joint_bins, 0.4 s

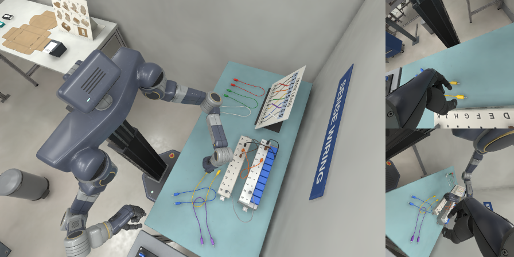R joints 107 56 -51 122 120 -107 -89, 281 -303 347, 56 10 -82, -18 98 0, 14, tips 15 26 124, 15 68 125, 6 43 74, -10 40 66, -22 39 59. L joints 21 56 -76 80 -108 102 78, 428 78 117, 29 15 -94, 88 34 33, 14, tips 15 -27 124, 16 -67 125, 6 -44 74, -10 -40 66, -21 -39 59. Torso joints 737. Base. Camera 574 -204 1222, -29 35 -89, 89 44 -12

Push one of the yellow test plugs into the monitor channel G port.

128 128 128 128 128 128 128 38 128 128 128 128 128 128 128 128 128 128 128 128 128 128 128 72 142 106 80 150 134 121 37 128 128 128 128 128 128 128 128 128 128 128 128 128 128 128 128 128 128 128
